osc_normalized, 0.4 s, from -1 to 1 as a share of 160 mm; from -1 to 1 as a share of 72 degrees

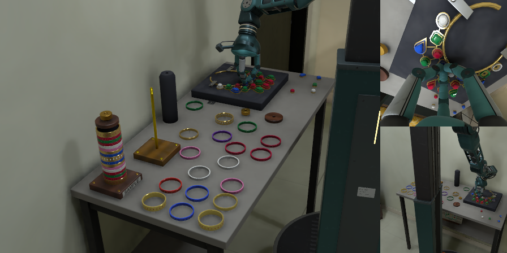R 181 406 59, 1 1 -100, 99 -13 0, 1, tips 0 -9 154, 8 4 154, -8 5 153. Base. Camera -1338 158 739, 83 25 -49, 26 -96 -5

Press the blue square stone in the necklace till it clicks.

[-0.003, -0.010, -0.040, 0.000, 0.000, 0.000, 1.00, 0.000, 0.003, -0.009, -0.025, -0.013, -0.014, 0.025, -0.012, -0.014, 0.000, 0.000, 0.000]
